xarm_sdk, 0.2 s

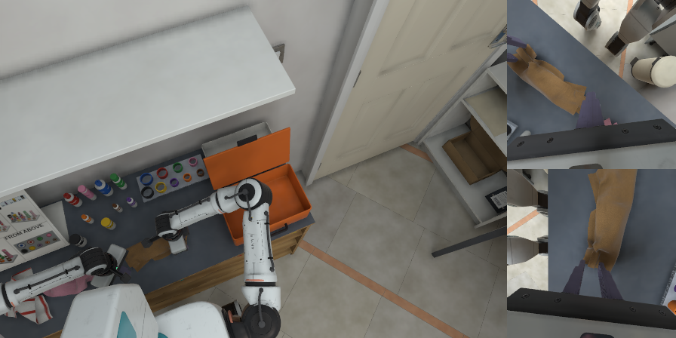R 398 -80 33, 0 0 -100, 100 -2 0, 32. L 365 133 65, 0 0 -100, -74 67 0, 0. Base. Camera 63 -234 1281, 38 -15 -91, -38 -93 -1
right.set_servo_cartesian([398.4, -79.9, 33.2, -179.9, 0.2, 89.1])
right.set_gripper_position(213)
left.set_servo_cartesian([364.6, 132.6, 65.3, -180.0, -0.3, -131.9])
left.set_gripper_position(0)
base.move(0.0, 0.0, 0.0)

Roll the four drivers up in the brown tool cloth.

right.set_servo_cartesian([398.4, -80.0, 28.2, -180.0, 0.1, 89.1])
left.set_servo_cartesian([363.9, 136.2, 66.3, -180.0, -0.3, -125.9])
left.set_gripper_position(6)
base.move(-0.1, 0.0, 0.0)
